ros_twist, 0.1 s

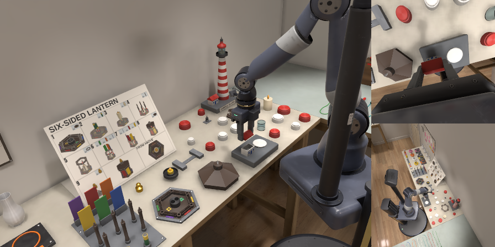R 280 238 107, 0 0 -100, 40 -92 0, 49. Base. Camera -595 733 772, 82 -25 -52, -34 -94 -8

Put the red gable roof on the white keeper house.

twist: {linear: {x: -0.031, y: -0.003, z: -0.036}, angular: {x: 0.00, y: 0.00, z: 0.00}}
gripper: {position: 0.043}
cmd_vel: {linear: {x: 0.000, y: 0.000}, angular: {z: 0.00}}
